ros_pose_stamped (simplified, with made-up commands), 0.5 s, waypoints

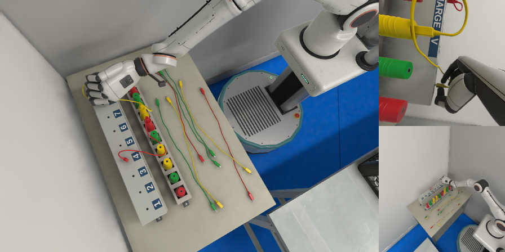R 949 -198 168, 67 -60 -44, 72 66 20, 5, tips 25 48 155, 25 86 157, 9 63 100, -14 57 89, -30 56 83. Base. Camera 849 273 891, -20 -25 -95, -89 45 7
pose: {position: {x: 0.9495, y: -0.1977, z: 0.1676}, orientation: {x: 0.390, y: 0.755, z: -0.130, w: 0.512}}
gripper: {position: 0.0051}
thumb: {thumb_x: 0.0248, thumb_y: 0.0479, thumb_z: 0.1548}
index: {index_x: 0.0252, index_y: 0.0859, index_z: 0.1566}
middle: {middle_x: 0.0092, middle_y: 0.0627, middle_z: 0.0998}
ring: {ring_x: -0.0141, ring_y: 0.0573, ring_z: 0.0893}
little: {little_x: -0.0302, little_y: 0.0556, little_z: 0.0831}
base: {forward: 0.0000, left: 0.0000, turn_left: 0.000}

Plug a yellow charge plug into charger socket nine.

pose: {position: {x: 0.9522, y: -0.1999, z: 0.1817}, orientation: {x: 0.390, y: 0.755, z: -0.130, w: 0.511}}
gripper: {position: 0.0039}
thumb: {thumb_x: 0.0238, thumb_y: 0.0479, thumb_z: 0.1548}
index: {index_x: 0.0256, index_y: 0.0867, index_z: 0.1563}
middle: {middle_x: 0.0091, middle_y: 0.0617, middle_z: 0.1055}
ring: {ring_x: -0.0141, ring_y: 0.0572, ring_z: 0.0935}
little: {little_x: -0.0299, little_y: 0.0553, little_z: 0.0840}
base: {forward: 0.0003, left: 0.0004, turn_left: 0.000}
